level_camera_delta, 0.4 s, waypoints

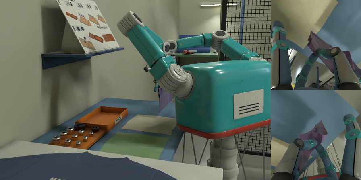R 206 320 1668, 0 100 0, 87 0 -49, 0, tips 0 -5 121, 75 0 122, 0 6 121, -83 0 119. L 140 322 1491, 0 100 -1, -87 1 49, 0, tips 0 9 120, 83 0 119, 0 -3 119, -76 0 122. Base. Camera 488, 0 22 98, 100 1 0

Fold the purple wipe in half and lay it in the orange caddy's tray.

R500500500t500507495i500500500m500485490r499500499 L500500500500500500500t500493496i501500498m500510493r500500500 B500500500
